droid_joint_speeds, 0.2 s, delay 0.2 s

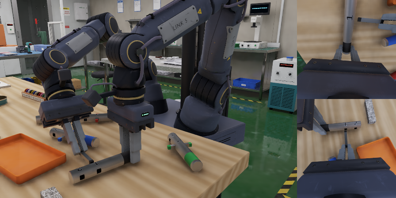R joints -35 65 -6 53 28 55 107, 545 241 874, -2 64 -77, 100 3 0, 7. L joints 14 21 7 94 -25 65 4, 462 323 867, 0 0 -100, 2 -100 0, 25. Torso joints 388. Camera 722 748 1132, -57 -78 -27, -81 59 -1

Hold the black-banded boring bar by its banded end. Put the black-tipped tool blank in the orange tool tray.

[-0.06, -0.09, -0.05, -0.19, -0.04, 0.24, 0.17, 1.00, 0.00, 0.00, 0.00, 0.00, 0.00, 0.00, 0.00, 1.00, -0.001]
